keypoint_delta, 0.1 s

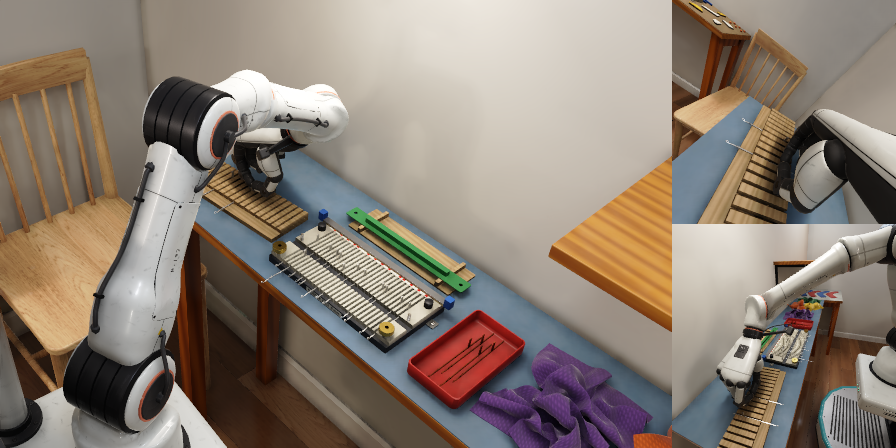R -94 919 1253, -6 100 6, -67 -9 73, 0, tips 25 57 154, 27 75 156, 10 62 93, -14 58 82, -31 58 74. Base. Camera 936, 5 62 78, 100 -8 0

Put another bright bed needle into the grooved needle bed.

R500500500503500497497500503t501506498i501495497m500501497r499502498l500501498 B500500500
